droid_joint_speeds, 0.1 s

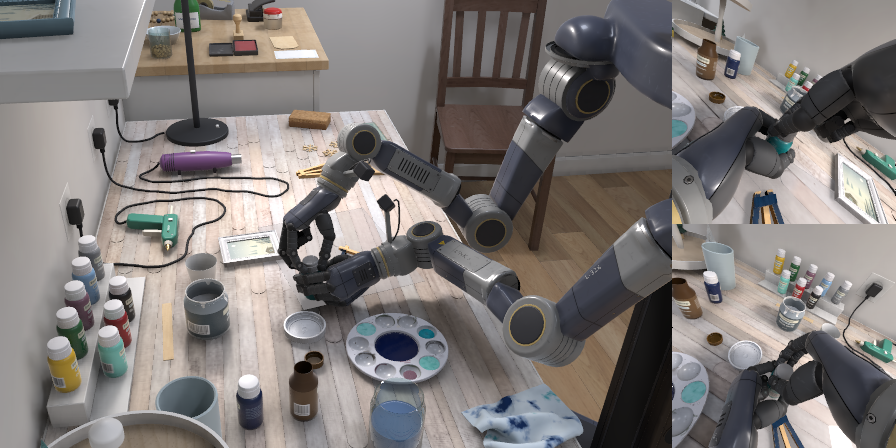R joints -6 32 11 89 18 -87 -2, 570 -126 74, -5 34 -94, 99 15 0, 17, tips 24 31 123, 24 62 124, 5 64 123, -10 43 56, -22 42 51. L joints -22 40 -60 57 -41 -74 165, 583 -143 34, 77 -49 -42, -57 -82 -9, 1, tips 19 -38 122, 22 -55 123, 6 -51 123, -10 -44 56, -22 -42 51. Torso joints 499. Camera 693 847 768, -14 -84 -53, -99 16 2

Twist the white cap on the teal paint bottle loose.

[0.19, 0.28, -0.06, -0.39, 0.34, -0.27, -0.69, 1.00, 0.000, 0.000, 0.000, 0.000, 0.000, 0.000, -0.002, 0.016, 0.019, 0.000, 0.000, 0.000, 0.000, 0.000, 0.000, 0.00, 0.00, 0.00, 0.00, 0.00, 0.00, 0.00, 1.00, -0.012, -0.001, 0.000, 0.000, 0.000, 0.000, 0.000, 0.000, 0.000, 0.000, 0.000, 0.000, 0.000, 0.000, 0.000, 0.000]
